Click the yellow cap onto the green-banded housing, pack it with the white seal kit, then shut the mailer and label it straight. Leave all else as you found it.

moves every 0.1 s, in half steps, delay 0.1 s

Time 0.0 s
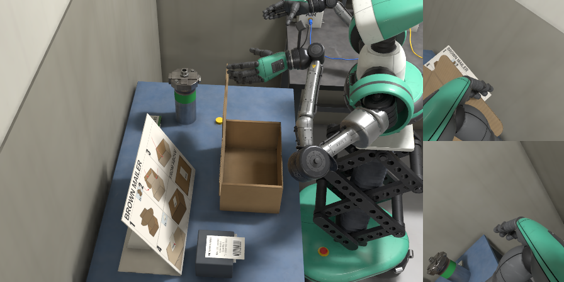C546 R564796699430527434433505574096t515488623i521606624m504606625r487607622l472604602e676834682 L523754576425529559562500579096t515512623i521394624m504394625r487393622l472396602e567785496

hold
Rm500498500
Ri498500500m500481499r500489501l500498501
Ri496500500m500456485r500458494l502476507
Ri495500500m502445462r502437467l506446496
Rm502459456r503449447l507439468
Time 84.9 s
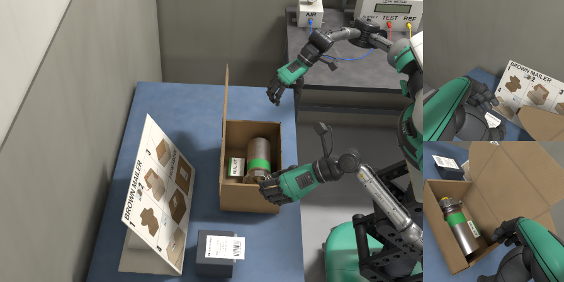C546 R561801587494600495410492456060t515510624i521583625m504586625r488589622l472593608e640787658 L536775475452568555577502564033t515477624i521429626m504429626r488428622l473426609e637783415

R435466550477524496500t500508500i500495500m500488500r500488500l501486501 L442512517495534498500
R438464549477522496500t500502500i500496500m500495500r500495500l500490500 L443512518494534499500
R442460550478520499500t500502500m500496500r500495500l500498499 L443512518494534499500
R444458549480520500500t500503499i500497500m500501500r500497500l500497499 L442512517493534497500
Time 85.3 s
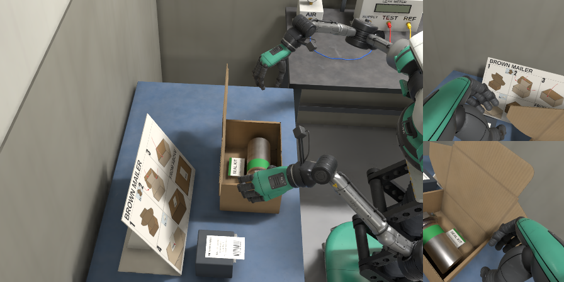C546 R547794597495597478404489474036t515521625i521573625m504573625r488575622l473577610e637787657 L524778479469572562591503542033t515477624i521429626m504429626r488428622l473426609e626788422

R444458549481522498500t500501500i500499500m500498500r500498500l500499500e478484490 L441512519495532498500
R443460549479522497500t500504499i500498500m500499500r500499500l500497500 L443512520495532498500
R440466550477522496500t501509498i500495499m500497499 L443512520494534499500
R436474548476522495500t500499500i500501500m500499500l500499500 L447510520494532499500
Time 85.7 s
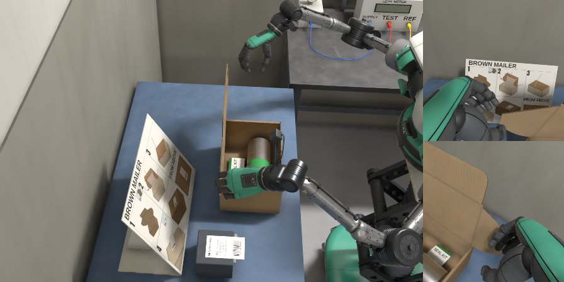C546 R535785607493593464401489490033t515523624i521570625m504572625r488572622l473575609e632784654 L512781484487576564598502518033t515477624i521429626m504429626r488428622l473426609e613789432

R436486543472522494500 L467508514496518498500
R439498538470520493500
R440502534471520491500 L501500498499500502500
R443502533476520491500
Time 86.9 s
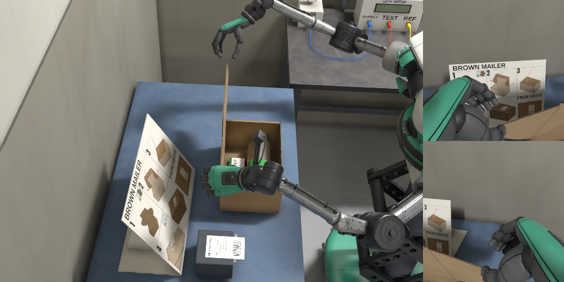C546 R513783620489578438401500517033t515523624i521571625m504571625r488572622l473574609e620782644 L506783487497578563600502502033t515477624i521429626m504429626r488428622l473426609e605787441

R503554464499500502500t500504500i500496500m500496500r500495500l500495500 L506550549e507522499
R497550463i500496500m500496500r500495500l500495500 L503548546t500497500i500503500m500504500r500503500l500502500
R495538467t500504500i500496500m500496500r500495500l500495500 L500540533t500495500i500506500m500506500r500505500l500505500
R496528474t500503500i500496500m500496500 L500532524r500505500
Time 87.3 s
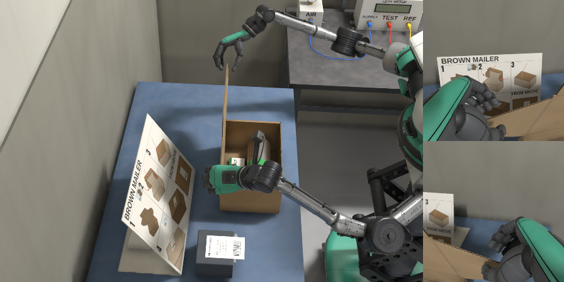C546 R514794612488577438401498517026t515526624i521567625m504567625r488567622l472569609e622789645 L507793497498577563600501502030t515476624i521431626m504431626r488430622l473427609e606793441

R499514488t500501500i500499500m500500501 L500516513t500496500i500504500m500504500r500505500l500505500
R500504496t500504499i500498499m500499500 Lm500502499
Rt500501500i500499500m500499500 Lt501492498i500505499m500503499
Rt500502500r500496500l500496500 Lt500497500i500504500m500503500r500503500l500504500
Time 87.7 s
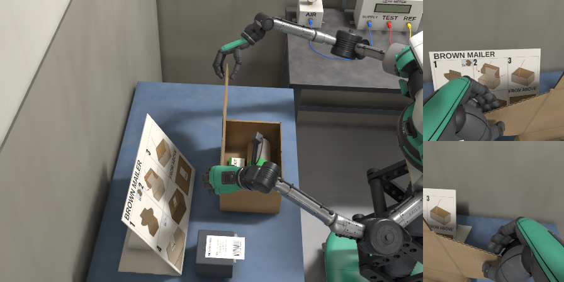C546 R513796610488577438401498517020t515530624i521564625m504565625r488565622l472566609e622790645 L506796499498577563600501502020t515471624i521436626m504436625r488436622l472433609e606794442

Rt501507498i500496499m500497499r500495500l500495500 Lt500497500i500505500m500504500r500505500l500506500
Rt500503500i500497500m500495500 Lt499499501i500504500m500504500r500505500
Rt500502501i500497500r500495500l500495500 Lt499497500i500505500m500505500r500505500l500506500
Ri500498501m500496501r500495500l500495500 Lt500497500i500505500m500504500r500505500l500506500
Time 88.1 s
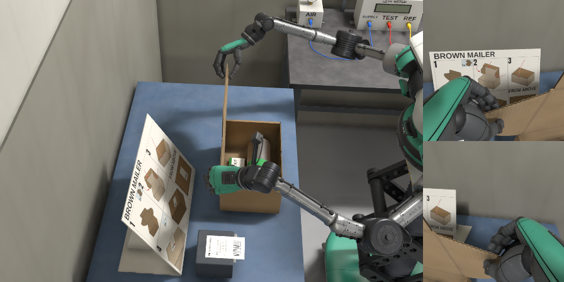C546 R513796610488577438401498517012t516534623i521561624m504562625r488560622l472562609e622790645 L506796499498577563600501502011t515467624i521441625m504440625r488440622l472438609e606794442

Rt500502501i500497501m500495500r500495500l500495500 Lt500496500i500505500m500505500r500505500l500506500
Rt500504500i500496500m500495500r500495500l500495500 Lt500496500i500506500m500505500r500506500l500505500
Rt500505500i500494500m500494500r500495500l500496500 Lt500496500m500505500r500505500
Rt500506500i500494500m500495500 Lt500499500i500502499m500501500r500501499l500503500
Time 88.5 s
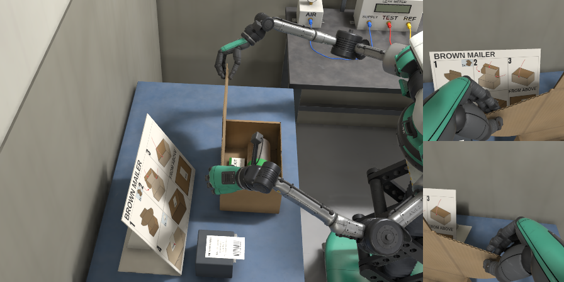C546 R513796610488577438401498517006t515535625i521557626m504555625r488554622l472555609e622790645 L506796499498577563600501502001t515463624i521447626m504447625r487446622l472446610e606794442

Rt500501500i500494500r500500499 Lt501491497i499504498m500501499r500502499l500504500
Rt500506498i500498499m500499499r500498499l501496500 Lt502483494i499507497m500502498r500503499
Rt501514495i500495497m500497498r500497499 Lt502480492i499510496m500504498r501502499l501502499
Rt502520492i500493496m500495497 Lm500504498r501503499l502502499
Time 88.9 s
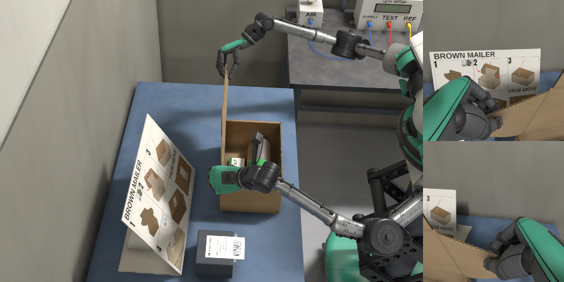C546 R513796610488577438401498517001t515536625i521552626m504552626r488553622l472553609e622790645 L506796499498577563600501502000t515462624i521448625m504447625r487447622l471449610e606794442

Rt502520492i499492496r500497499 Li499512495m500505497
Ri499492496m501494497r501496498l501498499 Lm501505498l501501500
hold
hold
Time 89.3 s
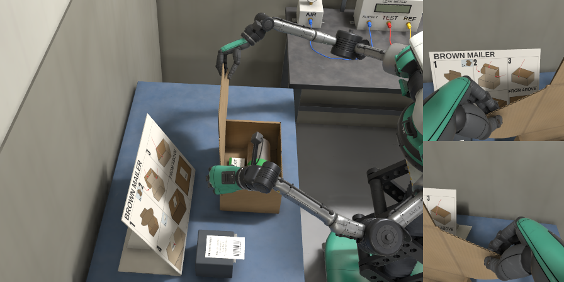C546 R513796610488578438401498517000t516538624i520551624m504552625r487551622l472550609e622790645 L506796499498577563600501502000t515461624i520448626m504448625r488448622l472450609e606794442

Rr500498499
hold
R502496501
L501498498
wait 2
R520496500500514500500 L521498498498486499500
R539496496500526500500 L542500499498474499500
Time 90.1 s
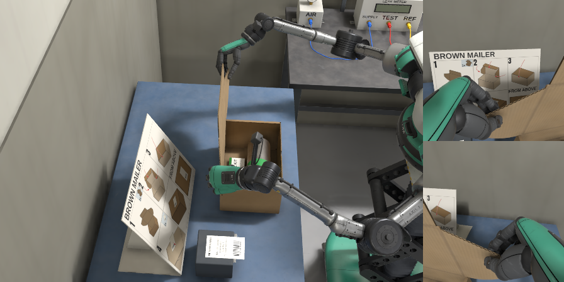C546 R513796610488577438402498518000t516538624i521552624m505551625r487552621l472550609e624791647 L506796499497577563600501503000t515461624i520448626m505448625r488448622l472450610e608794440

R553498489500534500500e554498545 L555500505500466500500
R554498483500536500500 L556500512500464500500
R549498474498538499500 L553500520500464500500
R545498468498538499500 L549498527501464498500
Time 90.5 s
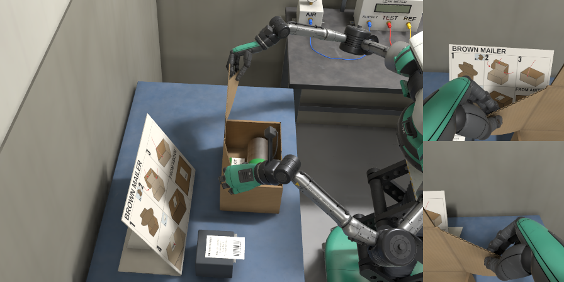C546 R523796608472578444409497542000t515539624i521552624m505552625r487552622l472550609e634791655 L516797500481578560596502529000t515461624i520448626m505448625r488448622l472450609e615796432

R542498460498538499500 L546498534501464498500
R539500454498538499500 L543500540501464498500
R533500451499538497500t501517493 L539500544501464498500
R526500448499536497500 L532502545501464498500
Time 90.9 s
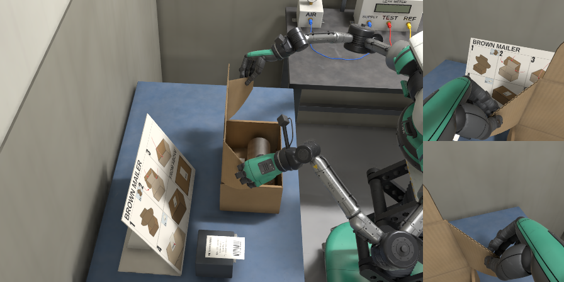C546 R530796602458577452423498563000t516539624i521553625m505551625r488550621l473549609e635791655 L524797505467577554586501551000t516461624i520447626m505449625r488450621l473450609e615797433

R520502447500536500500 L529502548500466500500t499482493m500502499r500501500l500501500e460504548
R518504447501536503500 L528506550499466502500e461502552
R519510449499532506500 L527512547502470505500
R522516453499526511500t499518493i500491497m500497498 L529518542502474510500
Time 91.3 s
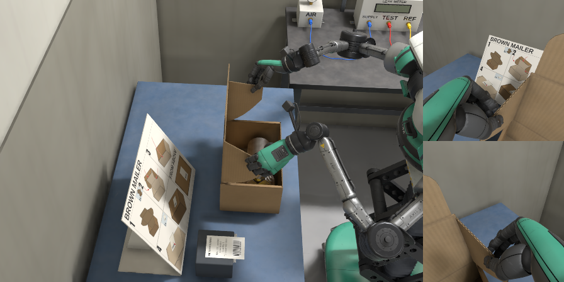C546 R535797591444576466446497584000t517539624i521554625m505550624r488550621l473549609e625794647 L530797514450576542567503575000t517461624i520446626m505450624r488451621l473451609e606799444

R526524461500520515500 L533526535502480514500
R527528470501514518500 L534530527501488516500
R527534479500506520500 L535536516502496519500t496482493m499500500r500501500l500501500
R528538486502500521500t497518493i499489496m500497499e526518516 L533540509502500521500
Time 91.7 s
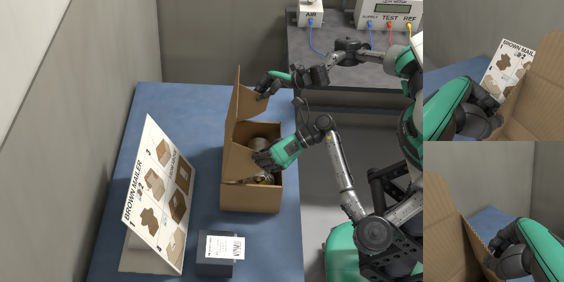C546 R540800586432569475458492591000t518539624i521555625m505550624r488550621l473549609e624798644 L536800519437569535555508583000t518461624i520445627m505450624r488451621l473451609e606802448

R529542494502496521500 L531544503502504521500
R526544496502494521500 L529546500499506522500t495483493m501502498
R524546500503494521500 L528548497499508522500e535514467
R522548501503494521500 L523550497499508522500e533510467
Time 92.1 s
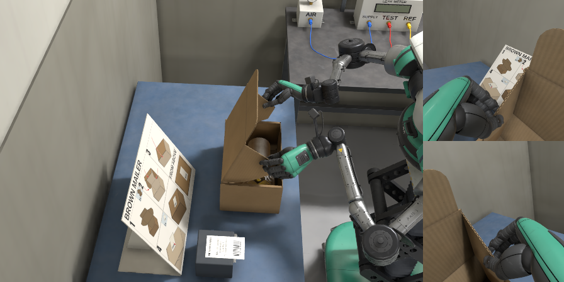C546 R546808585420554475461483591000t517539624i520555625m504550625r488550621l473549609e632803649 L542808518424555536552517584000t517461624i520444627m504450624r488452621l473452609e614808441

R516548503504492520500t496518493 L519548498500508520500
R514546504505492518500 L517546497499508517500
R510540502504494515500 L512542499498508514500
R504534500503496512500 L507536499497506512500t496487495i500512496m500502500r500501500
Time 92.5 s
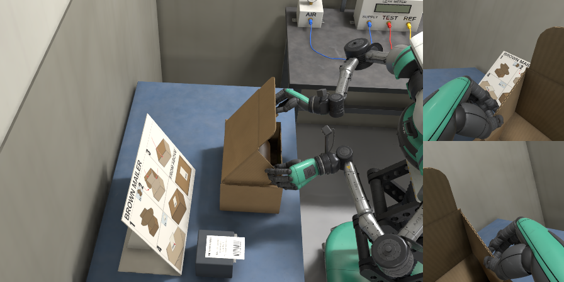C546 R550815586414543474461475589000t516539624i520555625m504550625r488550621l473549609e638805651 L546815517418543539552524582000t517461624i520444627m505450623r488452621l473452609e618810437

R500522500502496505500 L504524502498504505500t499495499i500504499m500501500r500501500
R498512499 Lt500501500i500499500m500499500r500499500
Lt500501500r500498500l500498500
Lt500502500i500499500m500497500r500497500l500497500
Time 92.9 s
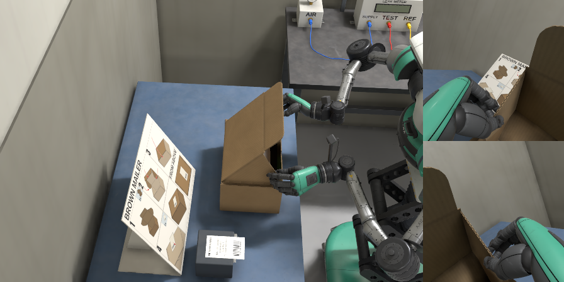C546 R551818586411537473461472588000t516538624i520555625m504550625r488550621l473549609e641807652 L547819517416537540551528581001t517462625i520443627m505450624r488452621l473452609e621811436

Lt499502500i500499500m500497500r500496500l500496500
Lt499505500i499494499m500493501r500492500l499494500
Lt499505500i500490499m500492501r500492500l499486501
Lt499504500i501493498m500492501r500491501l500491500
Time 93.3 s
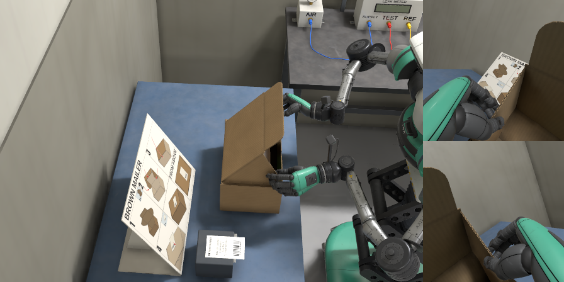C546 R551818586411537473461472588000t516538624i520555625m504550625r488550621l473549609e641807652 L547819517417539540552528580007t517465625i520440627m505446624r488447621l473448609e621811436

Lt499502500i501499499r500493501l500494500
Li501503500m499498501l501496499
Li500504500
L501498498t499502500i500501500m500497501r499497500l500495500
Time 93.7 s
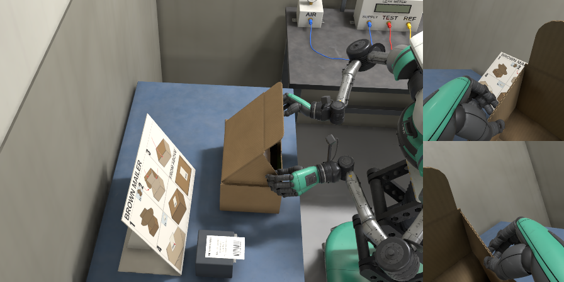C546 R551818586411537473461472588000t516538624i520555625m504550625r488550621l473549609e641807652 L547819517417539540552528580018t516469625i521435626m505438625r488438622l472438609e621811436

Rt496518492m500498499 L513492500501498498500m500497500
L527486499500494496500m500498500
L536482499499492493500t500504500i500497500m500497500r500497500l500497500
L536478494498492490500t500502500i500498500m500499500r500499500l500499500e492498507
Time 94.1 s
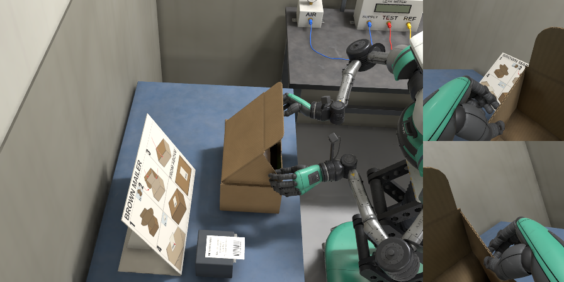C546 R551818586411537473461472588000t516538624i520555625m504550625r488550621l473549609e641807652 L550818517417540539551527581020t515471625i521436626m504435626r487435622l472433609e621812436

L524466476488498488500t500507500i500493500m500494500r500494500l500494500e499474482
L510456458475506487500t500501500i500499500m500499500r500499500l500499500e510450458
L490460454468506492500t500506500i500494500m500494500r500494500l500494500
L474472460465500499500t500509500i500491500m500490500r500490500l500490500
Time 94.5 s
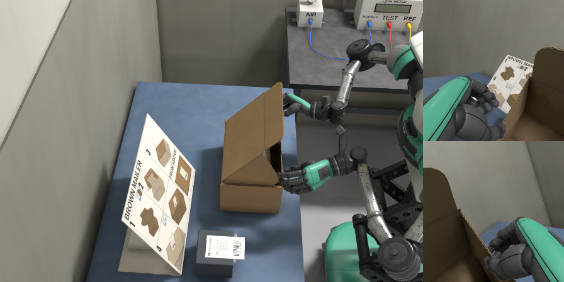C546 R551818586411537473461472588000t516538624i520555625m504550625r488550621l473549609e641807652 L556812512420550534553531579030t515476625i521431626m504431626r487431622l472429609e621807432

Rt495518493i500489496 L460482466463494503500t500515500i500485500m500485500r501487500l501488500
L453484472464492506500m500488500r500488500l500488500
L451482478465492504500
L450478484465496499500
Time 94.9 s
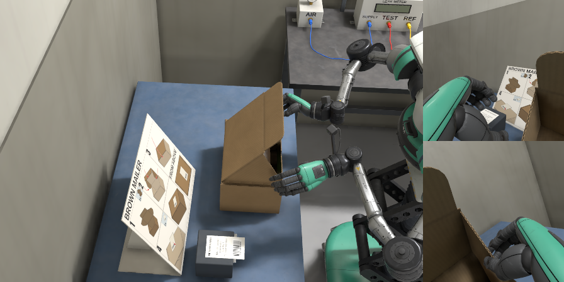C546 R551818586411537473461472588000t516538624i521555625m504550625r488550621l473549609e641807652 L548807504419556517550551570055t515488625i521418626m504418626r488418622l472416610e621801430

L454468490467502491500e479472503
L460456495472508485500e481460498
L470448499479514479500e489460495
L478446505483520475500
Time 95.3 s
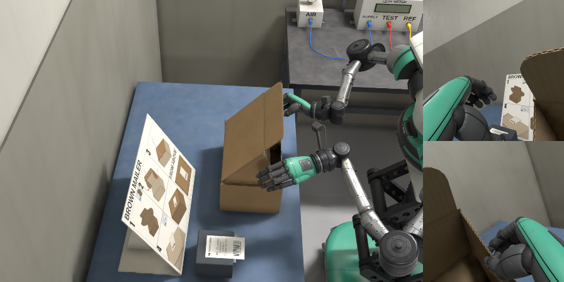C546 R551818586411537473461472588000t516538624i521555625m504550625r488550621l473549609e641807652 L538799501424564503556563553060t515491625i521416626m504415626r487415622l472413610e616794431

L485446513488524473500
L487446518492524474500
L486446522494524475500
Rt494519492m500499499 L484448526493524477500
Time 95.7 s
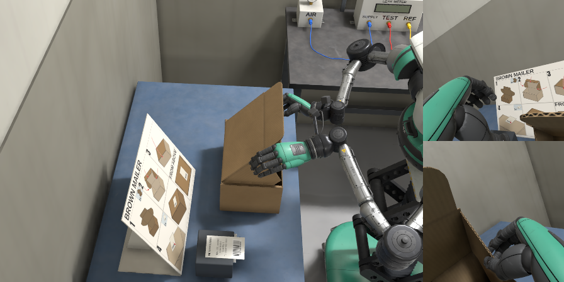C546 R551818586411537473461472588000t516538624i521555625m504550625r488550621l473549609e641807652 L536790503437577508573556539060t515491625i521416626m504415626r487415622l472413610e615789431

L481450531492522479500
L480456535490520482500
L478462538489518486500e467470533
L479466541487518490500
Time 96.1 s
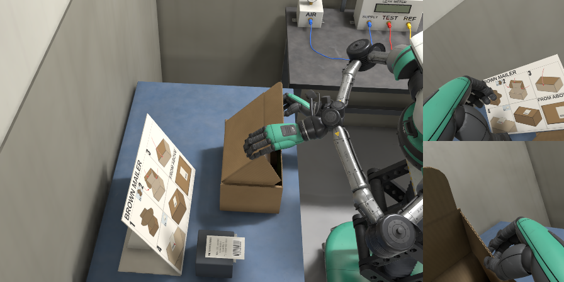C546 R551818586411537473461472588000t516538624i521555625m504550624r488550621l473549609e641807652 L532779511453588511587544521060t515491625i521416626m504415626r487415622l472413610e607781438

L486470549487516494500
L495478559486512496500
L511490573486512496500
L525500584488514497500
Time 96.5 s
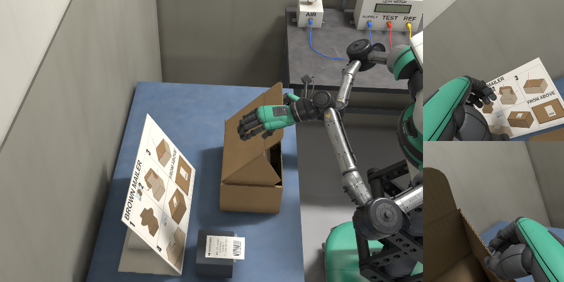C546 R551818586411537473461472588000t516538624i521555625m504550624r488550621l473549609e641807652 L530774520458591507591541508060t515491625i521416626m504415626r487415622l472413610e601777445

L533506592489516495500e473484560
L532508589489516495500e475482559
L520504557493510497500
Rt493518492m500500501 L507502519
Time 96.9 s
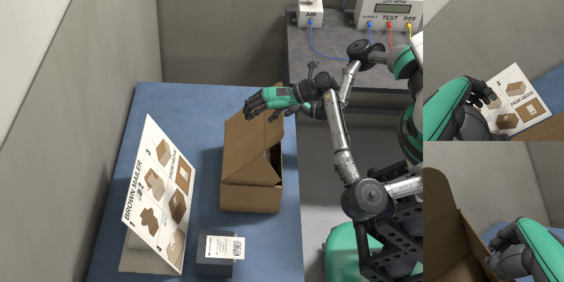C546 R551818586411537473461472588000t516538624i521555625m504550624r488550621l473549609e641807652 L537774539462592503592538494060t515491625i521416626m504415626r487415622l472413610e595774458

L500500500
hold
hold
hold
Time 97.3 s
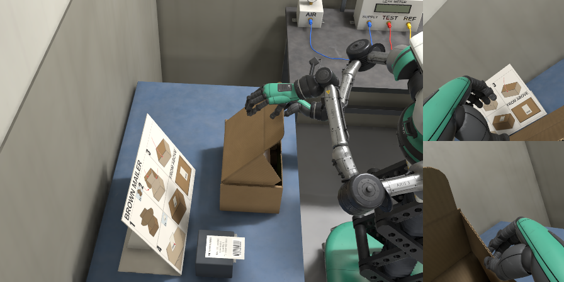C546 R551818586411537473461472588000t516538624i521555625m504550625r488550621l473549609e641807652 L538775542462593503592538492060t515491625i521416626m504415626r487415622l472413610e594774460

hold
L498500499
hold
L497500501
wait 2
L514514498501502498500
L528526495
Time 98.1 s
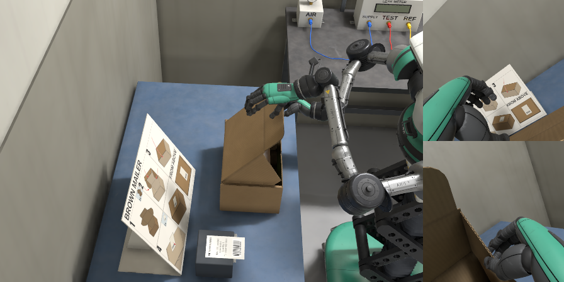C546 R551818586411537473461472588000t516538624i521555625m504550625r488550621l473549609e641807652 L538775542462593503592538492060t515491625i521416626m504415626r487415622l472413610e594774459

L531530494
L528526495
L528532497
L525540498t500504500
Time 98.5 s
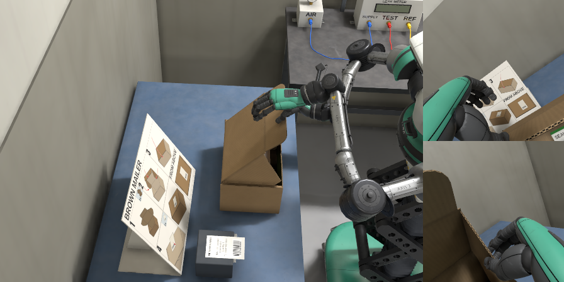C546 R551819586411538473461472588000t515538624i521555625m504550625r488550621l473549609e641807652 L543780541463593504592538492057t515488625i521416626m504415626r487415622l472413610e595777457

Ri500489496m500496497 L519546498t500507500
L512552497t500509500
L505554498t500511500
Rt495520492m500499500 L498554499t499511500e507518490
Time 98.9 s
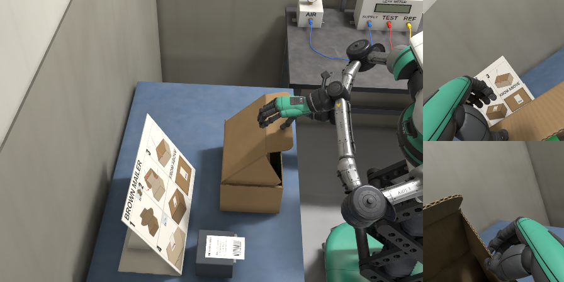C546 R551820586412538473461472588000t514537624i521554625m504548624r488550621l473549609e641807652 L548787541463593504592537492054t515485624i521416626m504415626r487415622l472413610e596781455

L491552500t499512500
L485548500t499512499
L480542500
L478534501
